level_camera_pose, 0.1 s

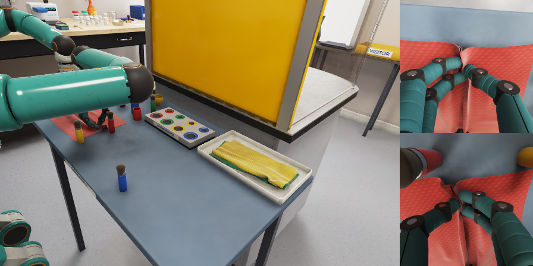R -342 452 791, 0 100 -1, -71 -1 -70, 0, tips 0 -16 144, 12 -2 146, -12 0 145. L -463 450 920, 0 100 -1, 70 1 71, 0, tips 0 5 146, 12 -15 145, -12 -6 147. Base. Camera 470, 3 50 86, 100 -7 0
R414613448500600499429499430000t500500500i500500500m500500500 L384613480500600499570501571000t500500500i500500500m500500500 B500500500

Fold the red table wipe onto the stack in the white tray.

R414612448501600500429500429000t500504499i500496498m500499499 L384612480500600498570501571000t500493497m500508497
